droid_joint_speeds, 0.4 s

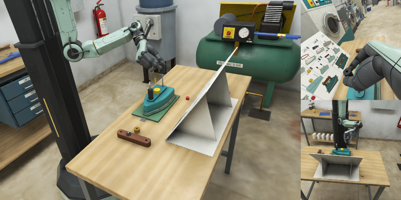R joints -25 -8 115 -62 -94 141, 518 -47 1007, 78 -25 -57, -32 -95 -1, 8, tips 20 36 149, 21 72 151, 8 54 76, -14 52 68. Torso joints 758. Base. Camera 693 -1002 1433, -20 82 -54, 98 20 -7

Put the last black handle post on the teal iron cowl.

[0.00, -0.01, -0.43, -0.01, 0.19, 0.37, 1.00, 0.000, 0.000, 0.000, 0.000, 0.000, 0.000, 0.000, 0.000, 0.000, 0.000, 0.000, 0.000, 0.000, 0.000, 0.000, 0.000]
